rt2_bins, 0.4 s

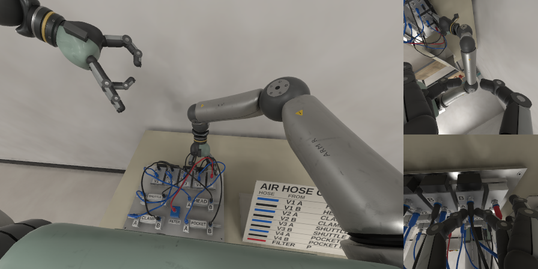R 430 49 943, -47 -3 -88, 5 -100 1, 10, tips 0 -14 144, 23 78 145, 0 14 147, -23 78 145. L 462 211 1392, 21 -76 -61, 82 -20 54, 30, tips 0 25 129, 23 -102 129, 0 -23 130, -23 -101 130. Base. Head 6 49. Camera 132 11 1555, 65 6 -76, 10 -99 0

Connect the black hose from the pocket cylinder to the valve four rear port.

0 127 128 128 128 128 128 203 128 121 128 128 140 121 128 134 128 128 141 120 128 128 128 128 128 128 194 128 128 128 128 128 128 128 128 128 128 128 128 128 128 128 128 128
